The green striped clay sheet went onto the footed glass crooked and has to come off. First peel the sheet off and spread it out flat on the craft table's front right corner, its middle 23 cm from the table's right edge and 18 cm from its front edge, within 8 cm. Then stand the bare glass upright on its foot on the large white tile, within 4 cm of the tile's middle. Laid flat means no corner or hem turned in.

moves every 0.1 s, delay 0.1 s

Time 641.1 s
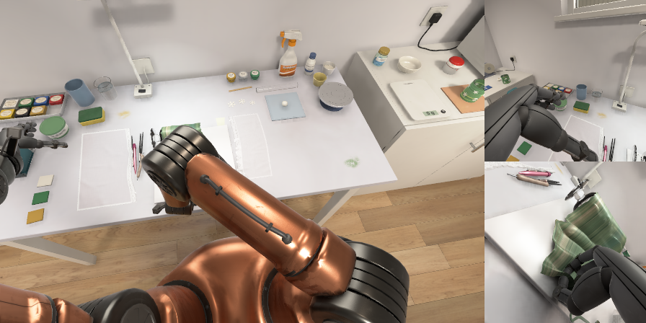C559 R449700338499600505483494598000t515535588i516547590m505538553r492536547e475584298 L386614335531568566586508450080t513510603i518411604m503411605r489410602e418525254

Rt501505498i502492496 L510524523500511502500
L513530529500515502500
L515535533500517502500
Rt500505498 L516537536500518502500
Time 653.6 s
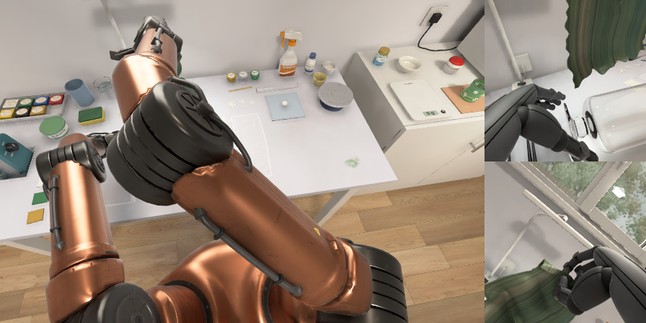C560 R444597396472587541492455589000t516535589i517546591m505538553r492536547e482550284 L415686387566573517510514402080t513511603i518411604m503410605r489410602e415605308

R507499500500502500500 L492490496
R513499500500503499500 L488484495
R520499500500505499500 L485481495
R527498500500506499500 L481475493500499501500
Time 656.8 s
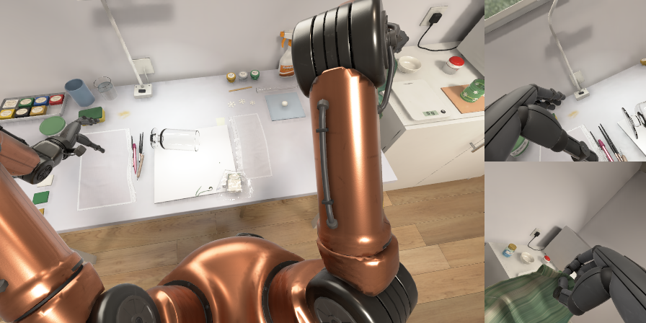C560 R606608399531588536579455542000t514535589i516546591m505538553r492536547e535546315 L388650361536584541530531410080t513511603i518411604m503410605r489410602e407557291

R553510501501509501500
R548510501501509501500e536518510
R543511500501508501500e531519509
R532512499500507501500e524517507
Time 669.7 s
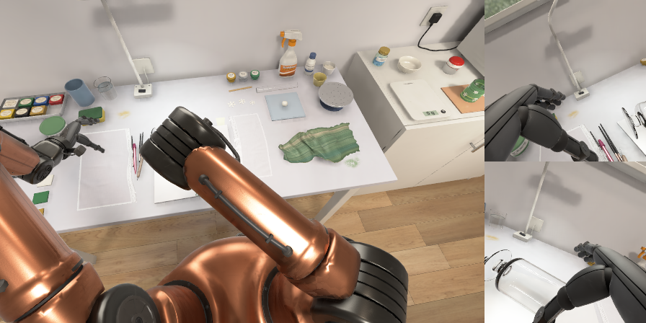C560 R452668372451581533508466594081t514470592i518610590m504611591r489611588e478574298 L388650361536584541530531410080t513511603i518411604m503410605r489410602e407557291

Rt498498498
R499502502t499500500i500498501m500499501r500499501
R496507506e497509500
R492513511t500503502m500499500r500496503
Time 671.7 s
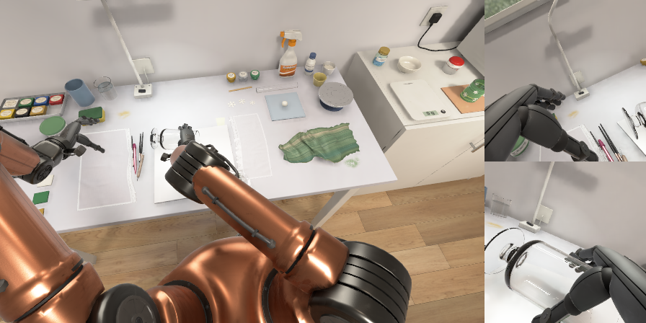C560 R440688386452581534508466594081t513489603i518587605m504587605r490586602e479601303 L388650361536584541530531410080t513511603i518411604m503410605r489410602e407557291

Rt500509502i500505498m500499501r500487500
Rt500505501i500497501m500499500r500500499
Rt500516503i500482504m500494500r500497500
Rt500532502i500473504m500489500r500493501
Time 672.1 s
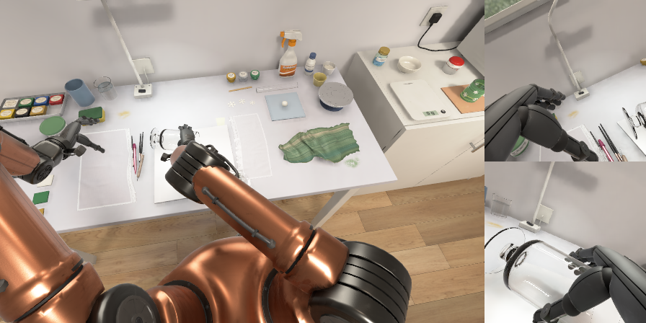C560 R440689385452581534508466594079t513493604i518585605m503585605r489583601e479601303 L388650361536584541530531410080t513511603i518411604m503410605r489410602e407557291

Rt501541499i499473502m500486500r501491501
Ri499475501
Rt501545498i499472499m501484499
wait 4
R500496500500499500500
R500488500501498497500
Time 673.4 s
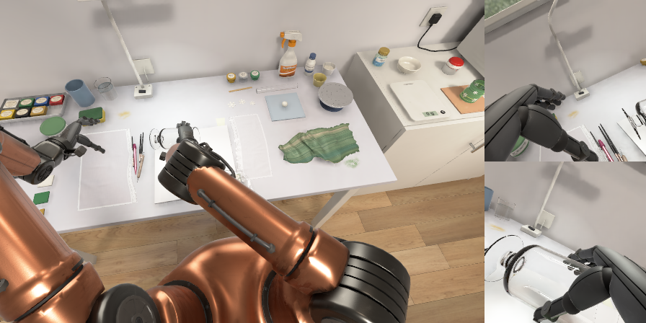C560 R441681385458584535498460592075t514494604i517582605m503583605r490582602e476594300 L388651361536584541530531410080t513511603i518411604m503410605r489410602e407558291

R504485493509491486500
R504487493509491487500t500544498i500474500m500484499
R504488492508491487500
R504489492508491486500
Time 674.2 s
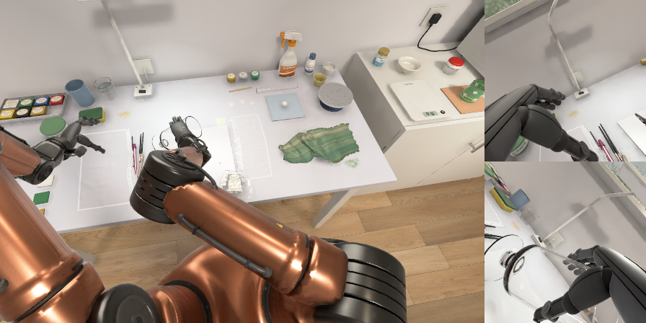C560 R445671379483586548454449573075t514494604i517582605m503583605r490582602e469588288 L388651361536584541530531410080t513511603i518411604m503410605r489410602e407558291

R504493492508491487500
R503494493509491487500
R504497492509491486500
R504497492508491486500
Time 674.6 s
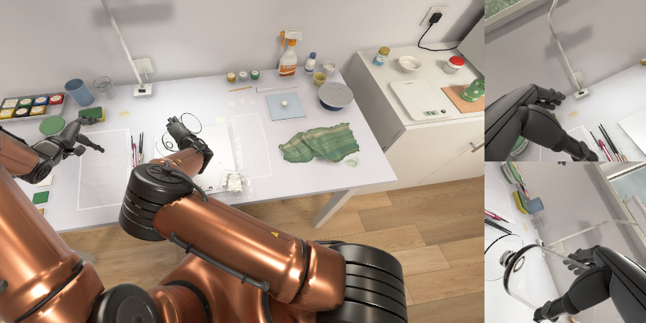C560 R447668376492582557434453558075t514494604i517582605m503583605r490582602e466589281 L388650361536584541530531410080t513511603i518411604m503410605r489410602e407557291

R504499492508491486500
R503500492509491487500
R504502493509491487500
R503502493508491486500
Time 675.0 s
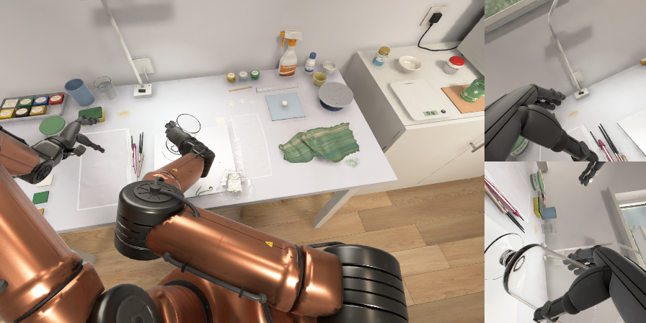C560 R449668373500574567417462542075t514494604i517582605m503583605r490582602e463593275 L388650361536584541530531410080t513511603i518411604m503410605r489410602e407557291

R505503493508491486500e497509491
R505503492509491486500m501484499r499491501e499501496
R505503493509491486500e501495503
R505503493508491487500e501494503
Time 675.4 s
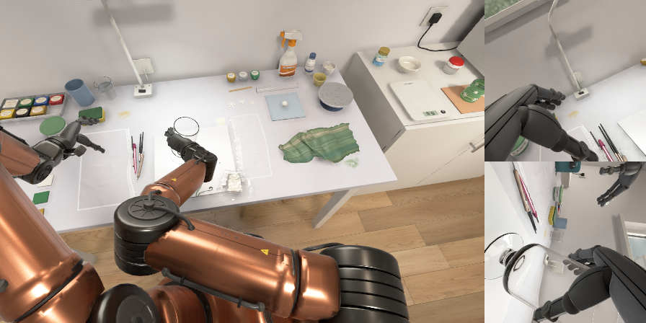C560 R451670370505565576406478525075t514494604i517582605m503583605r489582602e463594274 L388650361536584541530531410080t513511603i518411604m503410605r489410602e407557291

R504503493508491487500e501495503
R504503493507492487500e501495503
R504503495506493489500e501497503
R503501497504495493500e500499500
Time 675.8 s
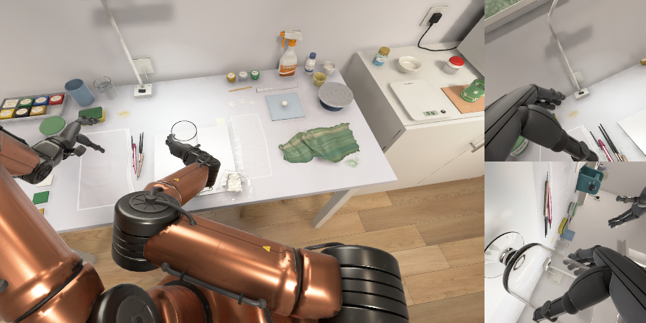C560 R452671367506555584401495511075t514494605i517582605m503583605r489582602e463593275 L388651361536584541530531410080t513511603i518411604m503410605r489410602e407557291

R502500497503497496500t498544499r501492501e500500500
hold
hold
hold
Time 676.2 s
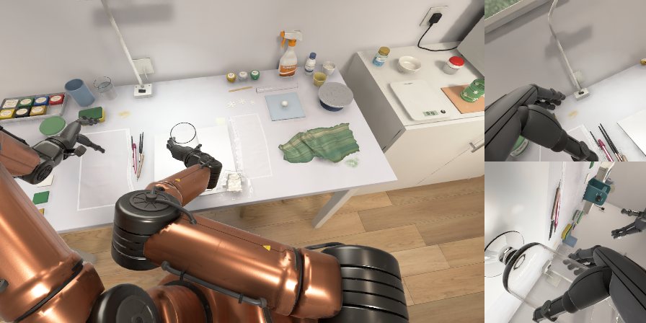C560 R453672367505551586400500506076t514494605i517582605m504583605r489582602e463593275 L388651361536584541530531410080t513511603i518411604m503410605r489410602e407557291

hold
R500501499
R500504499
R500505500
R500504500t497543498i500474500r500493501
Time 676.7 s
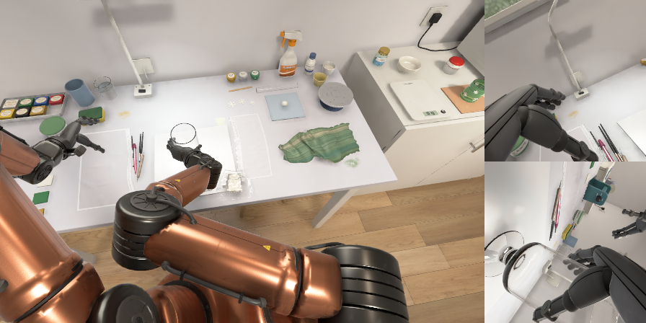C560 R453673367506551586400500507076t514494605i518582605m504583605r489582602e463594275 L388651361536584541530531410080t513511603i518411604m503410605r489410602e407557291

R500504499
R500505499
R500505500
R500499499
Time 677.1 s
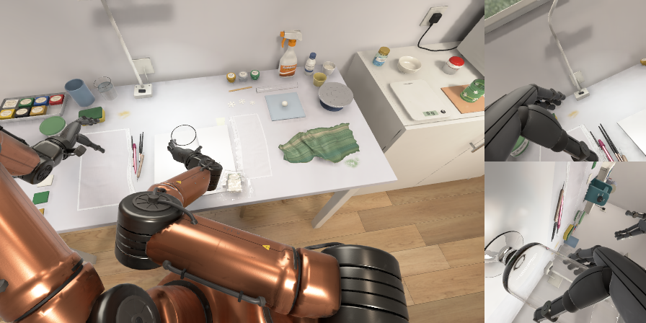C560 R453675367505551586400500507075t513494605i518582605m504583605r489582602e463595275 L388651361536584541530531410080t513511603i518411604m503410605r489410602e407557291

R501497499
hold
Rt501543499m500483499r500493501
hold
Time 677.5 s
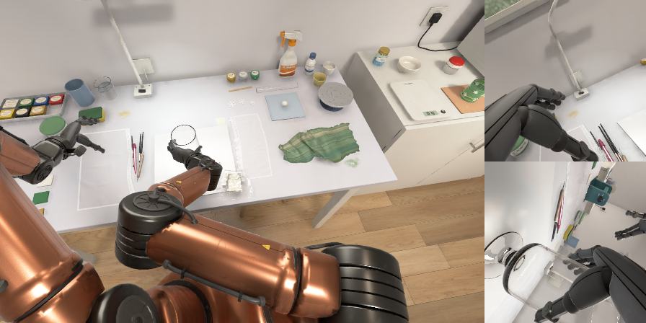C560 R453675367506551586400500507075t512494604i518582605m504583605r489583602e463595275 L388651361536584541530531410080t513511603i518411604m503410605r489410602e407557291

hold
R501500500t500537501i499478501m500486500r500494500
Rt499515502i500491501m500494500r500498500
Rt500499500i500501500m500501500r500501500
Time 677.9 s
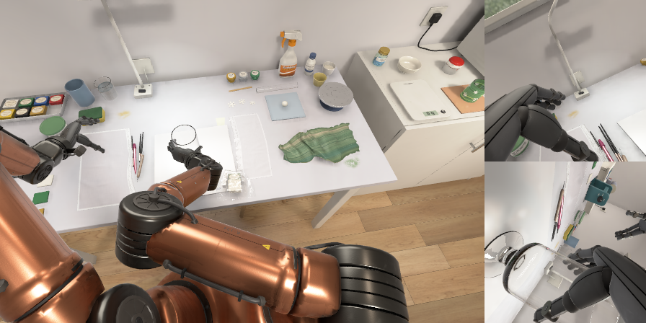C560 R453675367505551586400500507076t513494605i518583605m503583606r489583602e463595275 L388651361536584541530531410080t513511603i518411604m503410605r489410602e407557291

R500499499t500497499i500503500m500503500r500503500
Rt500496499i500503500m500504500r500505500
Rt499490495i500515494m500513495r500514495
Rt500483491i500521488m500520489r500521489
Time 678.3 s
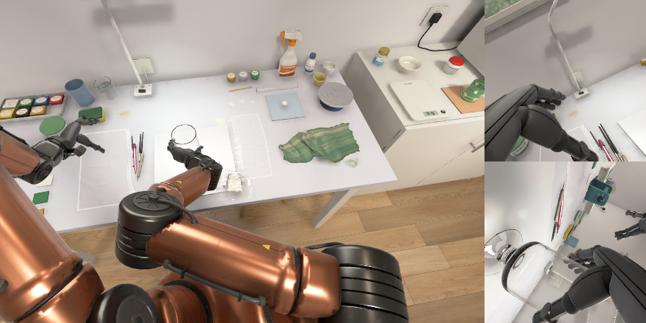C560 R453675367506551586400500507081t513488603i518589604m504590605r489590601e463595275 L388651361536584541530531410080t513511603i518411604m503410605r489410602e407557291

Rt502483489m500515490
Rt501490493m500510493r500510493
Rt501495496
hold
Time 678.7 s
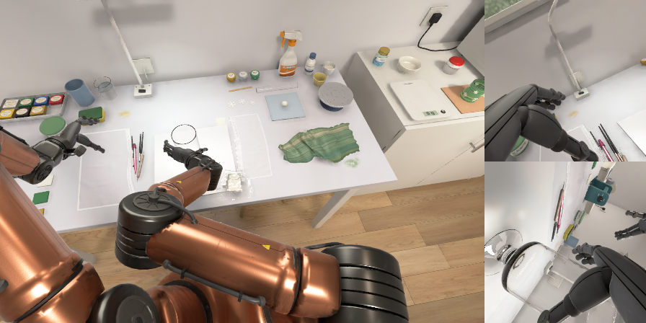C560 R453675367506551586400500507081t514472593i518607593m503606594r489607591e463595275 L388651361536584541530531410080t513511603i518411604m503410605r489410602e407557291

Rt498500499
Rt498500499
hold
hold
hold
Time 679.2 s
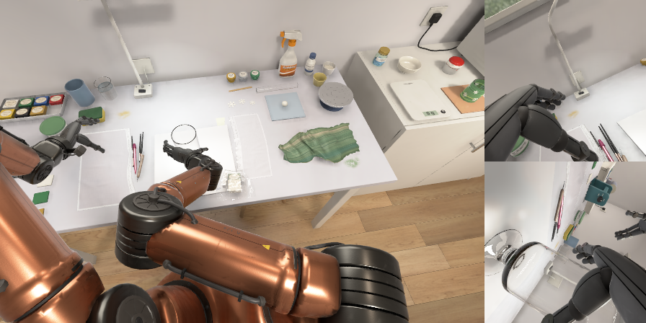C560 R453675367506551586400500507081t512471592i518607593m503607594r489608591e463595275 L388651361536584541530531410080t513511603i518411604m503410605r489410602e407557291

Rt500499500i500501499m500501499r500501499
R500497494
R500495488m500501499e499490495
R500496489e501484501
Re504484510
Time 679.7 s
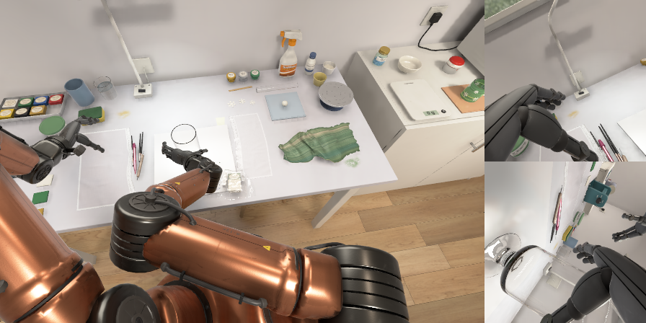C560 R453673363505551586400500506081t512471592i518608592m503608593r489608590e463591275 L388650361536584541530531410080t513511603i518411604m503410605r489410602e407557291

R501499499t500499498i500501499m500502499r500502499e506484515
R500496489e504482506
R499489476500501500500t500498497i500502498m500502498r500502498e499478488
R499484467499503502500e498475480
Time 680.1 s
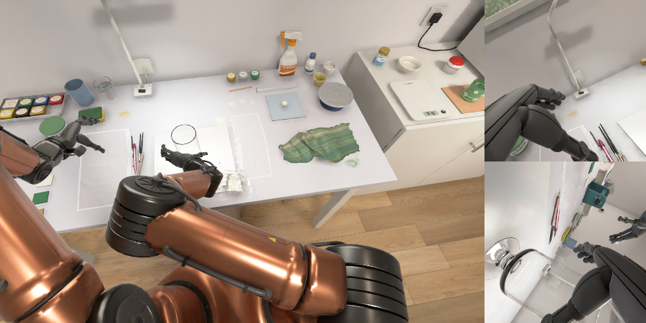C560 R452671357506551586400500507081t512470590i518609591m503610592r489610589e464583275 L388651361536584541530531410080t513511603i518411604m503410605r489410602e407557291

R499481464497505505500t500499499e500472479
R500480467496507508500e502470480
R501479471495509510500e503472479
R501478473495511511500e505473479
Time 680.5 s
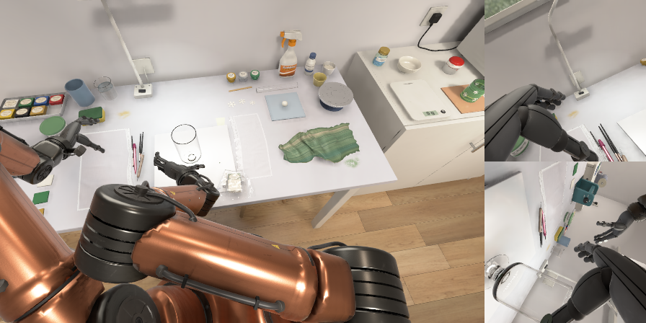C560 R452663343508557582402489517081t512469589i518610590m503610591r489611588e465571267 L388651361536584541530531410080t513511603i518411604m503410605r489410602e407557291

R501479473495511511500e506473479
R502481476495510510500
R501483480495508509500
R501487485496506507500
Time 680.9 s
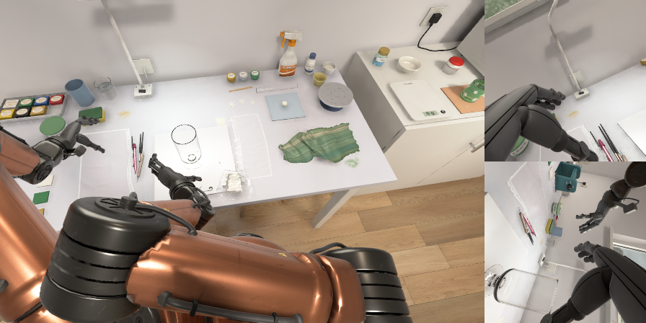C560 R453655332511564576408477533081t512469589i518610590m503610591r489611588e468561259 L388651361536584541530531410080t513511603i518411604m503410605r489410602e407557291

R500491490498505504500
R500496495
R500499498
R500500500500500500500
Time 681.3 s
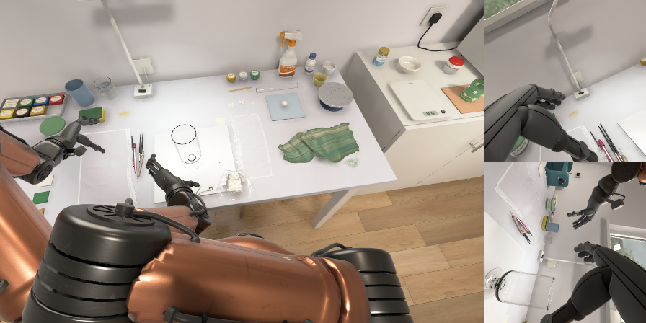C560 R453652329512566574411474537081t512469589i518610590m503610591r489611588e469558257 L388651361536584541530531410080t513511603i518411604m503410605r489410602e407557291

hold
hold
hold
hold
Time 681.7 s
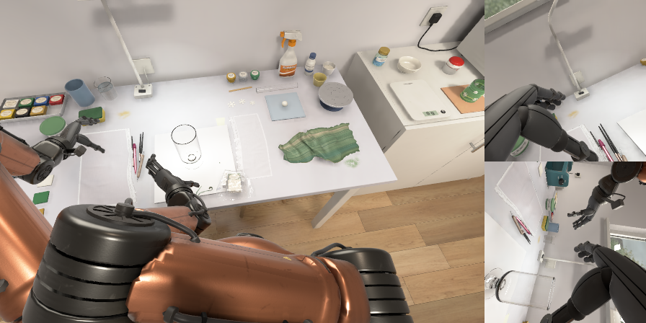C560 R453652329512566574411474537081t512469589i518610590m503610591r489611588e469558257 L388651361536584541530531410080t513511603i518411604m503410605r489410602e407557291

hold
hold
hold
hold
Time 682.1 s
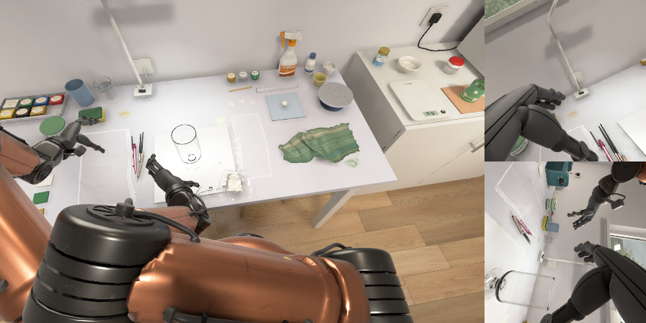C560 R453652329512566574411474537081t512469589i518610590m503610591r489611588e469558257 L388651361536584541530531410080t513511603i518411604m503410605r489410602e407557291

done
